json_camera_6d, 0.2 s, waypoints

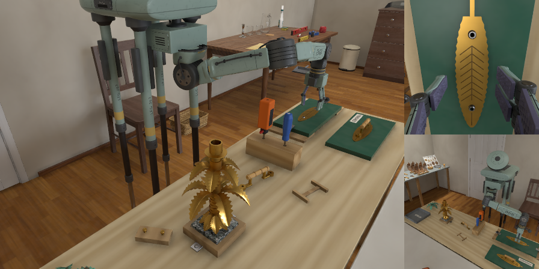R 510 -143 1350, 1 88 48, 74 32 -59, 66. Base. Camera 1367, -1 -88 -48
{"arm": {"position": [0.510, -0.143, 1.350], "rotation": [0.670, -0.362, 0.648, 0.742, 0.316, -0.591], "gripper": 0.066}, "base": [0.000, 0.000, 0.000]}

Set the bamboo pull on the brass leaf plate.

{"arm": {"position": [0.508, -0.147, 1.338], "rotation": [0.677, -0.359, 0.643, 0.736, 0.319, -0.597], "gripper": 0.066}, "base": [0.000, 0.000, 0.000]}
